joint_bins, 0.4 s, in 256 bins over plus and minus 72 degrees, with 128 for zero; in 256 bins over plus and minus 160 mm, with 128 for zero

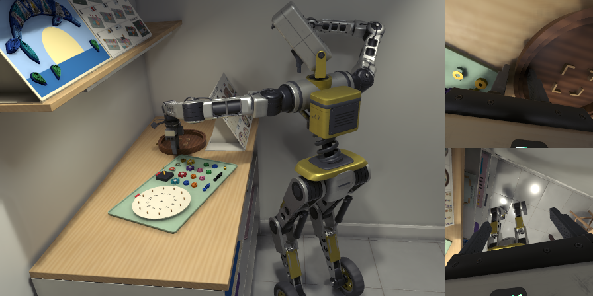R joints 138 46 -107 108 -54 98 -120, 359 -185 302, 0 0 -100, 0 -100 0, 110. L joints 101 80 -115 82 -86 76 57, 398 530 29, 0 -1 -100, 83 -55 0, 35. Torso joints 387. Base. Camera -1215 955 823, 83 -34 -44, -41 -91 -7

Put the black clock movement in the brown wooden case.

128 128 128 128 128 128 128 255 140 139 138 135 123 150 120 157 128 128 128 128
